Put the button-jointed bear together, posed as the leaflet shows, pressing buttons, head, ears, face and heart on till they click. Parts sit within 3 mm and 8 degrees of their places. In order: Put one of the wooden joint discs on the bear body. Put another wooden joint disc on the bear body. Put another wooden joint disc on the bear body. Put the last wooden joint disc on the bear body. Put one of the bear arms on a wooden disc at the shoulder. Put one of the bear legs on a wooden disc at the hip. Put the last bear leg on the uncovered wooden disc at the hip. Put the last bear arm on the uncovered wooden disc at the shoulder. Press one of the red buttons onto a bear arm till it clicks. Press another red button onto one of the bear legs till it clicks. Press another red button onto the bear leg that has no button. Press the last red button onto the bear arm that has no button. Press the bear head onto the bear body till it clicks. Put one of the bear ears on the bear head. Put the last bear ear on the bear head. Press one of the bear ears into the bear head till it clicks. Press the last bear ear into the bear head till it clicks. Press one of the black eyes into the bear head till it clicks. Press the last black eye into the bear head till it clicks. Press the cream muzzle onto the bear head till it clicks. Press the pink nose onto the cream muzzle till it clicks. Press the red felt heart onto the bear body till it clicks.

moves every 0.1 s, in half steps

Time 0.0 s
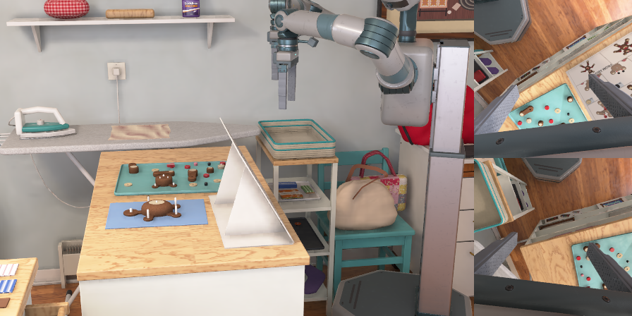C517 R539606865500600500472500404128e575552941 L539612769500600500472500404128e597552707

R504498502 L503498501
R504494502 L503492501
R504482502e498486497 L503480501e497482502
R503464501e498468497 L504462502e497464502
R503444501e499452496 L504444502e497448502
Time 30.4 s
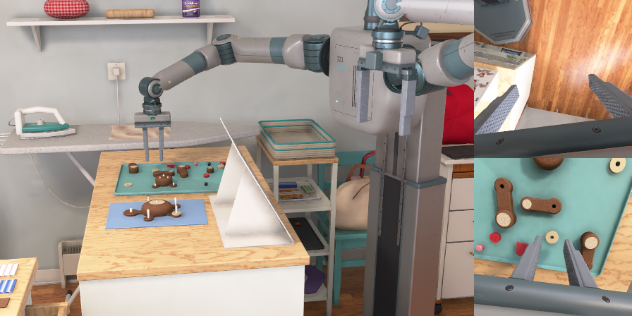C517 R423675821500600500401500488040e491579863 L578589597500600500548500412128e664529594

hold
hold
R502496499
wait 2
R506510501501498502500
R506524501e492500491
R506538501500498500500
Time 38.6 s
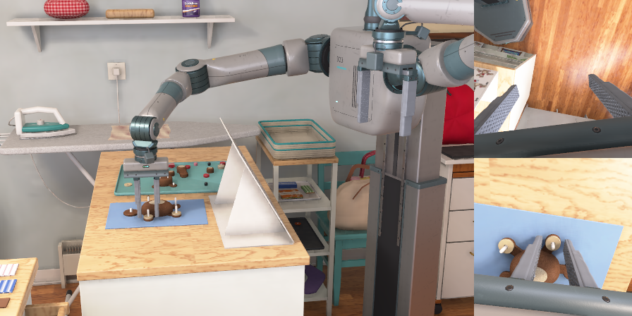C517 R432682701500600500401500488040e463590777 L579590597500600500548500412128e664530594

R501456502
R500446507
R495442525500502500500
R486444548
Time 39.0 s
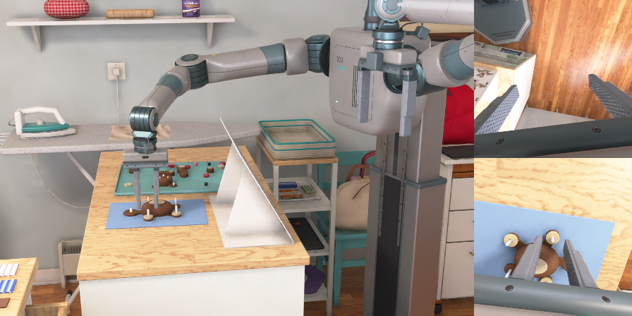C517 R432675702500600500401500489040e462585779 L579590597500600500548500412128e664530594

R474452580500504500500
R464464604500504500500
R461476621500506500500
R458482624
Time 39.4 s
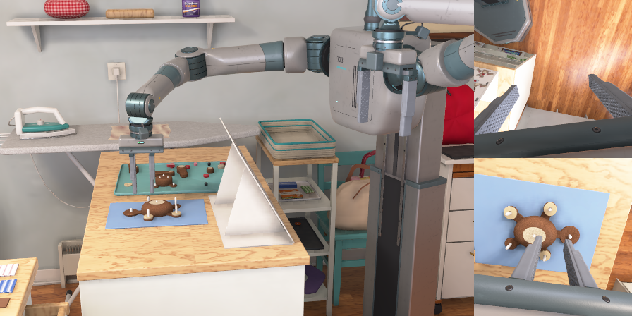C517 R426668717499600500400499491040e462581793 L579589597500600500548500412128e664530594

R458486624502506499500
R458490624502506499500
R460496626500506500500e513492583
R460500626500506500500
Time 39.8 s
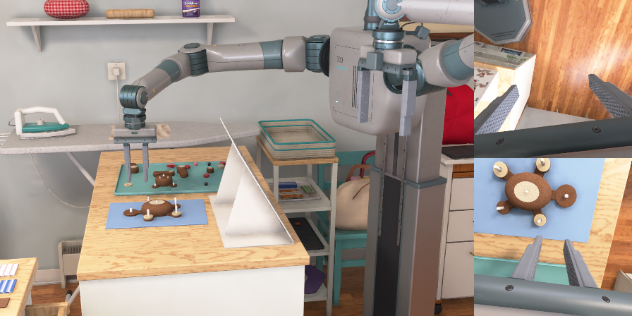C517 R419666738500600500400500494040e463580809 L579590597500600500548500412128e664530594

R460502626500506500500
R458504624500506500500
R458510624500506500500
R460516623500506500500
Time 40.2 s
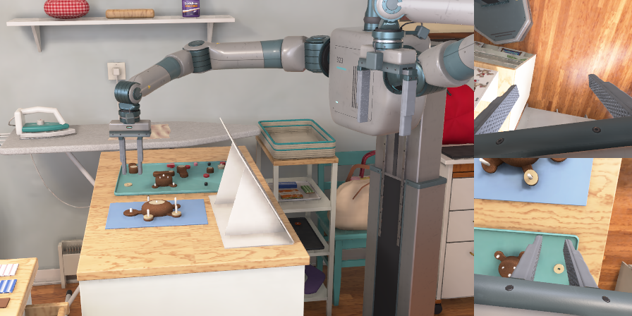C517 R412667759500600500400500498040e466580822 L579589597500600500548500412128e664530594

R461522618500506500500
R465528606500506500500
R474530580
R484532552
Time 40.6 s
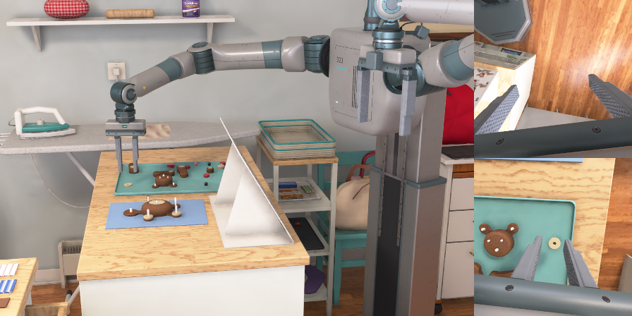C517 R406672777500600499400500501040e469582830 L579589597500600500548500412128e664530594

R493520526501502502500
R498510511
hold
hold
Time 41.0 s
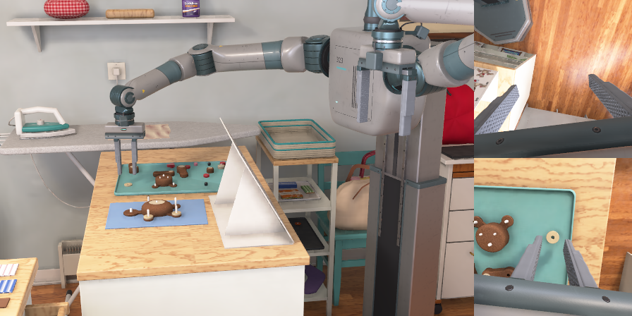C517 R404675780500600500400500502040e470584830 L579589597500600500548500412128e664530594

hold
R503512501
R503524501
R503538501500502500500e492514481
R501542502
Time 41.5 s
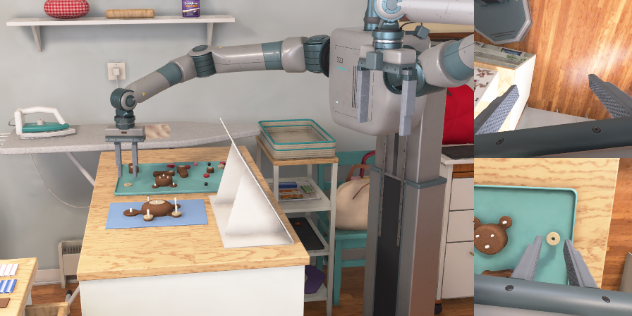C517 R404678780500600500400500502040e469585830 L579589597500600500548500412128e664530594

R500540500
R503532501500500500500
R503520501
R503508501
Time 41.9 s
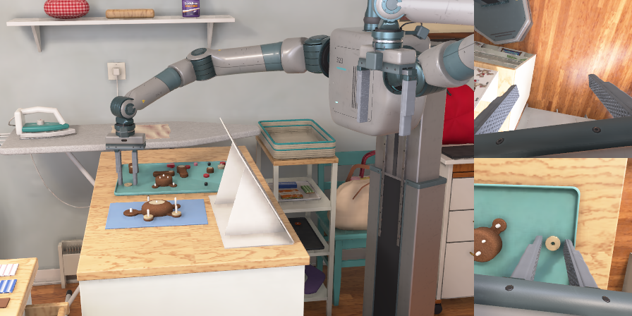C517 R404684780500600500400500503040e469587828 L578589597500600500548500412128e664530594

hold
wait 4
R502498499
hold
hold
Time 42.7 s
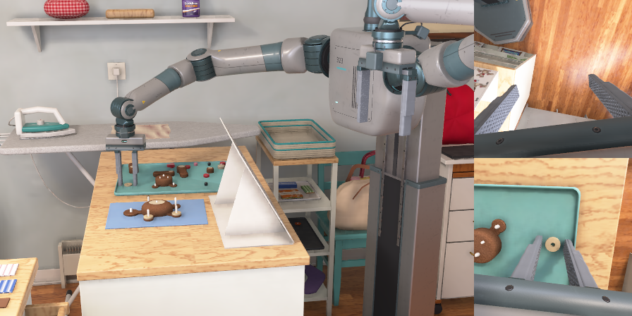C517 R404685780500600500400500503040e469588827 L578589597500600500548500412128e664530594

hold
R503498501500500500461
hold
hold
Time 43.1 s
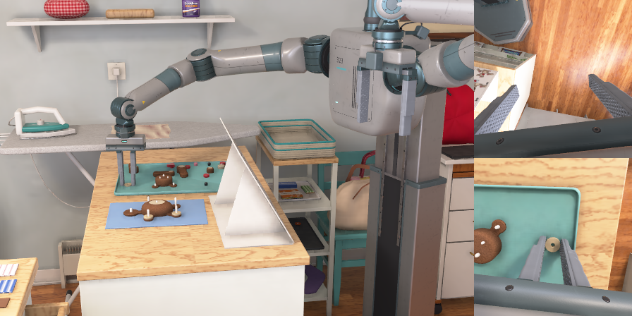C517 R404685780500600500400500503027e469588827 L579589597500600500548500412128e664530594

hold
R501494502
R501484502
R501470502
R503454501
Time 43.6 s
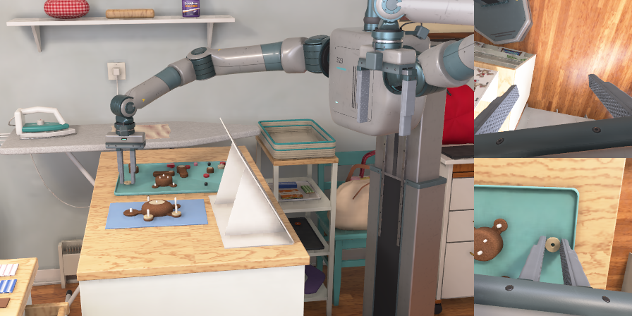C517 R404682780500600500400500503027e469587828 L578589597500600500548500412128e664530594

R506444498
R523440480500502500500
R540440456500506500500
R563450429500510500500
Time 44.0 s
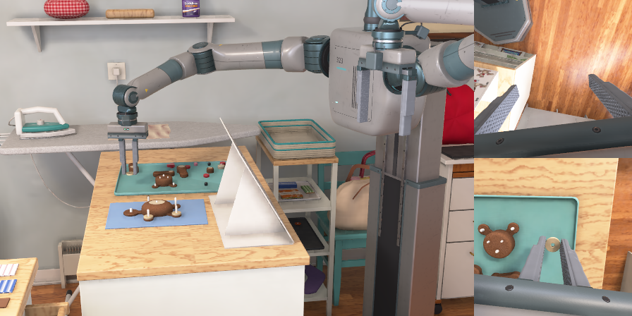C517 R408672775499600500400499505027e470582831 L578589597500600500548500412128e664530594

R581460409500514500500
R592474397499514498500
R596480392499516498500e484488462
R595486390499516498500
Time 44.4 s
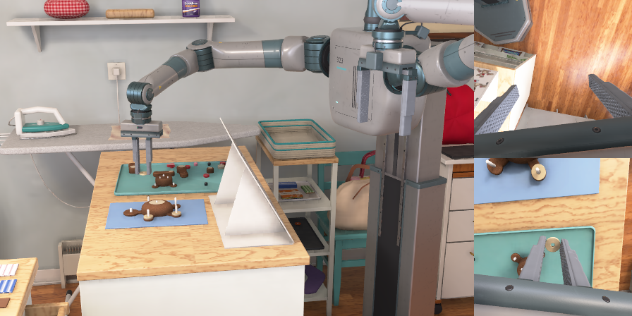C517 R423668758499600500401499513027e469580829 L579589597500600500548500412128e664530594

R595492390499516498500
R596498392499516498500
R596504392499516498500
R594510396499518498500
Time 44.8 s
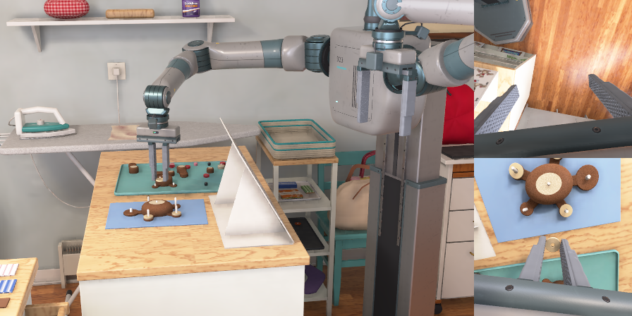C517 R439668739500600500403500523027e466579820 L579589597500600500548500412128e664530594

R587518403499516498500e482510423
R566526426500514500500e487516434
R546528450500510500500e492516452
R525522476
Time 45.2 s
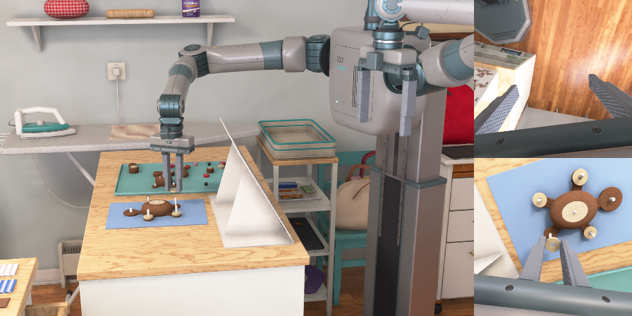C517 R450672727500600501405500530027e463582809 L579590597500600500548500412128e664530594

R510510491
hold
hold
hold
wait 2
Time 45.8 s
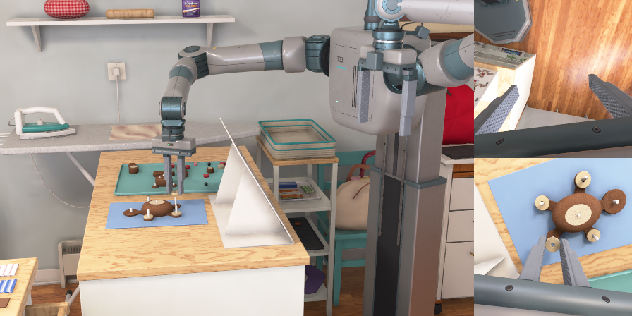C517 R450673726500600500405500531027e463583807 L579589597500600500548500412128e664530594

hold
R501500504
hold
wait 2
R501508502
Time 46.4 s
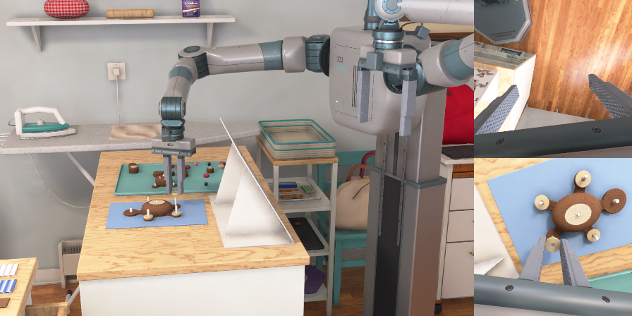C517 R450673726500600500405500531027e463583807 L579589597500600500548500412128e664530594

R501516502
R501520502
R501520502
R501524502
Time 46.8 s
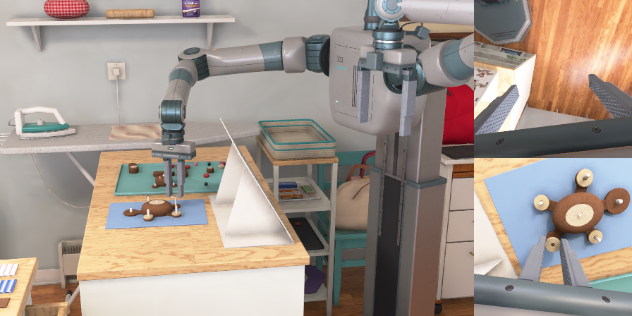C517 R450676726500600500405500531027e463585807 L579589597500600500548500412128e664530594

R501530502
R499532503
R499530503
R501518502
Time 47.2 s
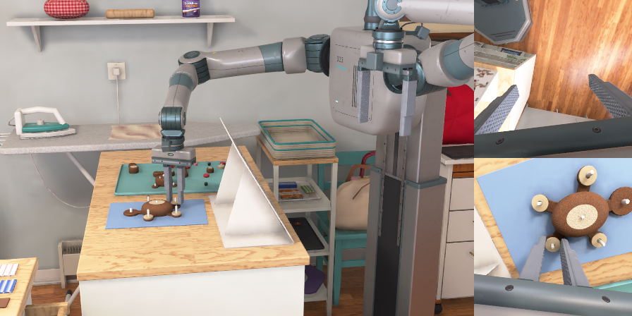C517 R450682726500600500405500531027e463587806 L579589597500600500548500412128e664530594

hold
hold
hold
R501500502500500500513
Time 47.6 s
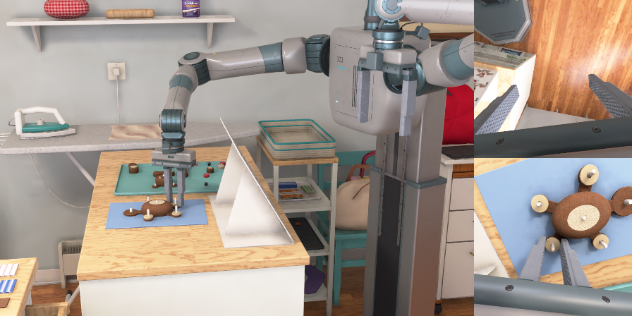C517 R450683726500600500405500531027e463588806 L579589597500600500548500412128e664530594

hold
hold
hold
R502496503
R502486503
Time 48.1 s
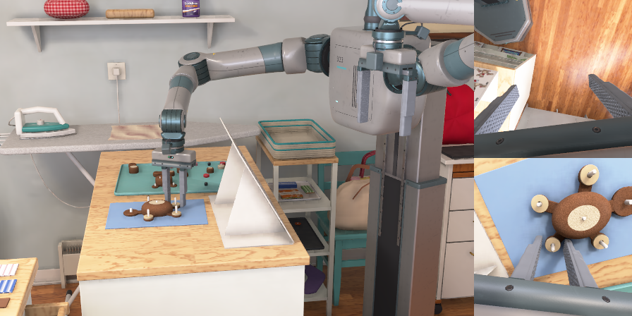C517 R450683726500600500405500531040e463588806 L579589597500600500548500412128e664530594

R501472502
R501456502
R500444507
R494442531500498500500
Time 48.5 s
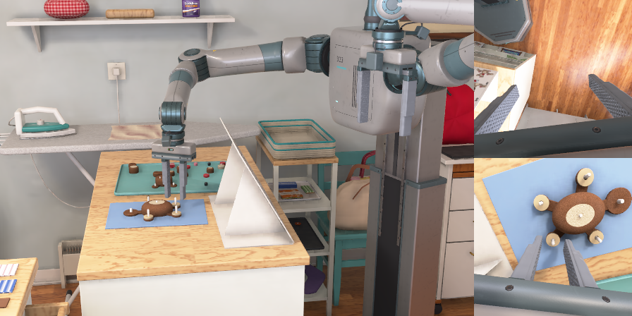C517 R450676727500600500405500531040e463585807 L579590597500600500548500412128e664530594

R490446560500494500500
R487456595500490500500e518468587
R489466620500488500500e528470609
R497476635499486498500
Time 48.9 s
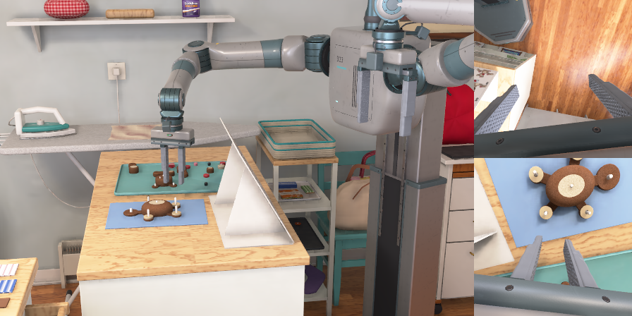C517 R448669742499600500403499525040e466580820 L579590597500600500548500412128e664530594

R505482639499484498500
R515486640500484500500
R523490639502484499500
R536492635502484499500
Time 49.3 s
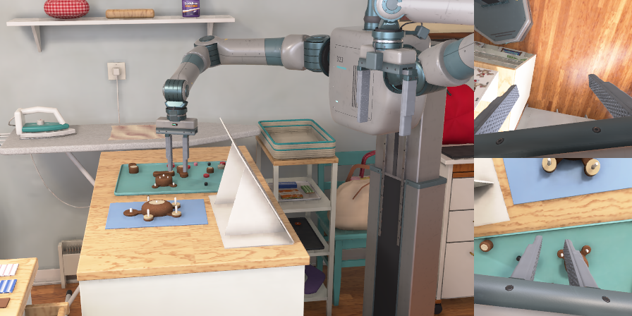C517 R450667766500600500401500516040e475578842 L579589597500600500548500412128e664530594

R543494632502484499500
R556496629500484500500
R563500626500484500500
R574502621502484499500
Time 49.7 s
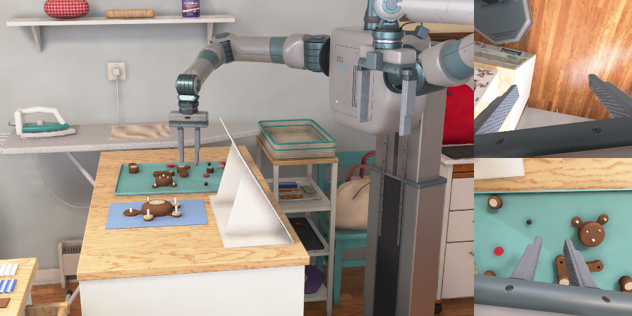C517 R459666787499600499400499507040e489577862 L579589597500600500548500412128e664530594

R582504614502484499500
R590506606502484499500
R599510600502484499500
R606514593502484499500
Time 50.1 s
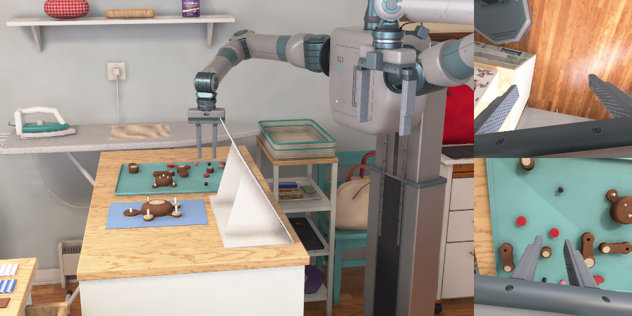C517 R474668805499600500400499497040e507576878 L578589597500600500548500412128e663529594

R610516585500484500500e615494567 Le497500499
R612520574500484500500
R606524561500484500500
R585528544501486497500
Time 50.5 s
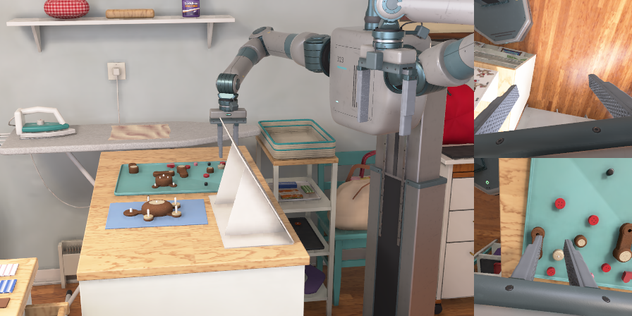C517 R492671818499600500401499487040e526575888 L579589597500600500548500412128e663530594

R559528527501490497500
R532520512
hold
hold
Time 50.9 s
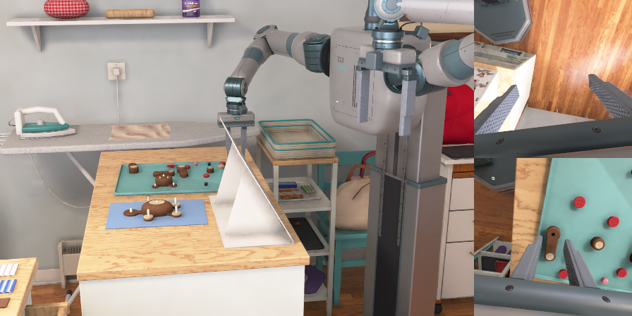C517 R498675820500600500401500484040e531574890 L578589597500600500548500412128e663529594

hold
hold
hold
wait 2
R502500499
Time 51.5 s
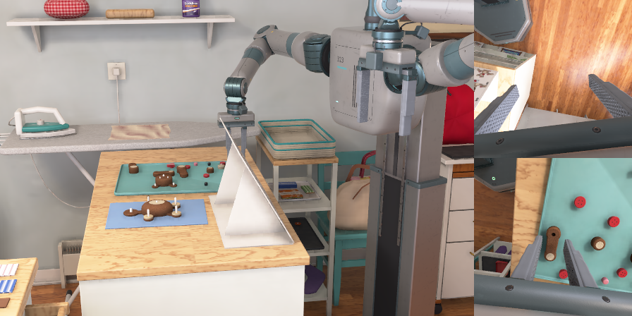C517 R498675820500600500401500484040e531574890 L578589597500600500548500412128e663530594

hold
hold
hold
R503508501
R503520501
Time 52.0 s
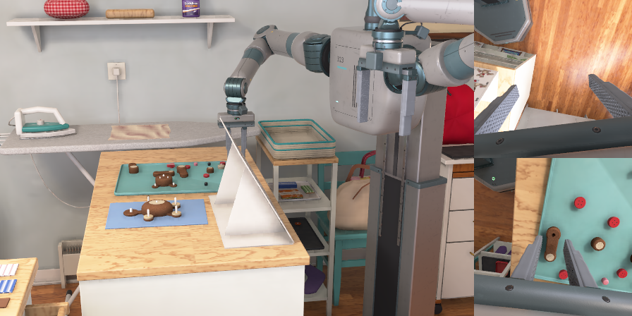C517 R498675820500600500401500484040e531574890 L579589597500600500548500412128e663530594

R501532502
R502536503
R501532502
R503526501
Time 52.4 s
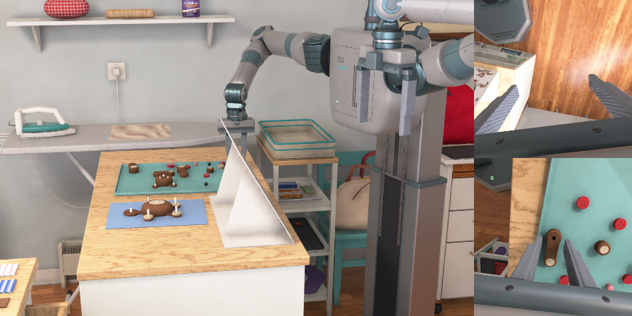C517 R498681820500600500401500484040e528574889 L578589597500600500548500412128e663530594

hold
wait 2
R501500502
hold
hold
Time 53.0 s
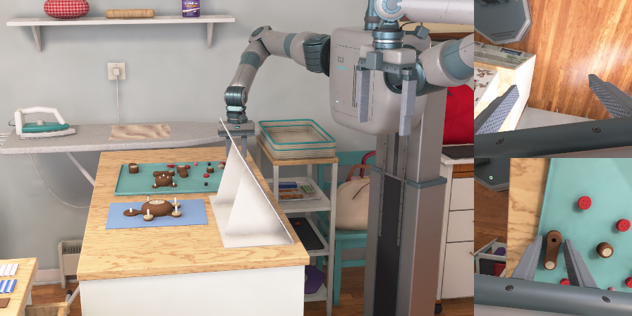C517 R498683820500600500401500484040e526575889 L579589597500600500548500412128e663530594

R503498501500500500497
hold
hold
R502498499500500500497
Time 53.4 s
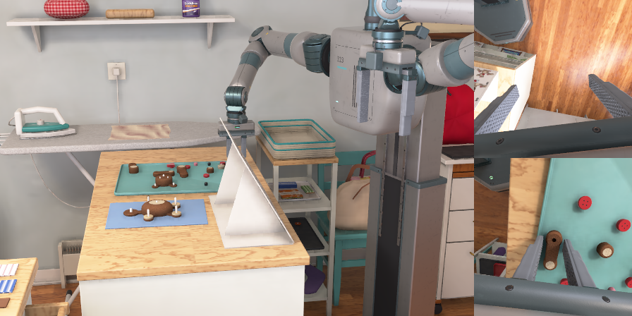C517 R498683820500600500401500484037e527575889 L579589597500600500548500412128e663530594

hold
R500500500500500500497
hold
R501500502498500501497
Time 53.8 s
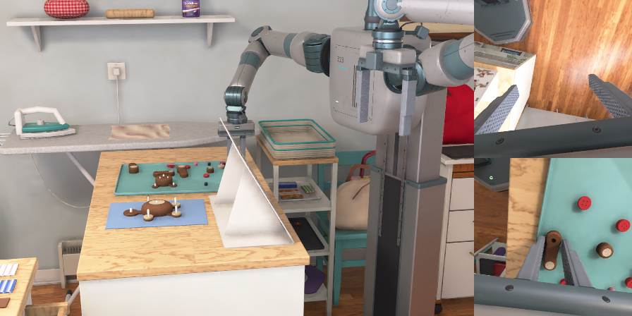C517 R498683820500600500401500484031e526575889 L578589597500600500548500412128e663530594

hold
hold
hold
hold
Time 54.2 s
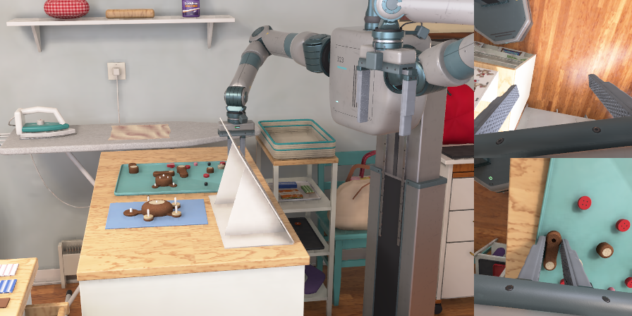C517 R498683820500600499401500484028e527575889 L579589597500600500548500412128e663530594

R503476501
R499456498e522500507
R483442482500502500500e504506499
R463442462500504500500
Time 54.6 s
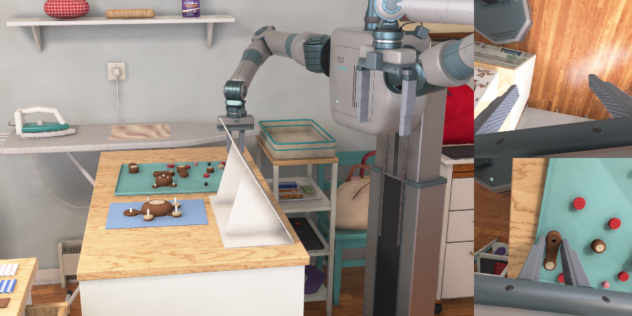C517 R497676819500600499401500485028e529575890 L579589597500600500548500412128e663530594

R438450436500510500500
R421460418502514499500
R413470407502516499500
R411474401500518500500
